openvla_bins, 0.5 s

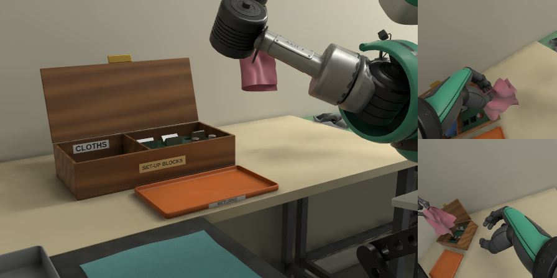R 363 -182 1437, -80 43 -41, -53 -22 82, 30, tips 15 25 124, 24 69 125, 6 70 125, -10 40 66, -21 40 60. L 132 -272 1297, 14 93 34, 52 22 -82, 0, tips 17 -42 123, 23 -57 124, 6 -56 124, -10 -43 56, -22 -42 51. Base. Camera 434, -1 -96 -27

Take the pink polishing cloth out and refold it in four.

119 124 123 117 124 146 80 128 128 128 128 128 128 128 128 128 128 128 128 128 128 128 162 117 160 130 129 123 0 128 128 128 128 128 128 128 128 128 128 128 128 128 128 128 128 128 128
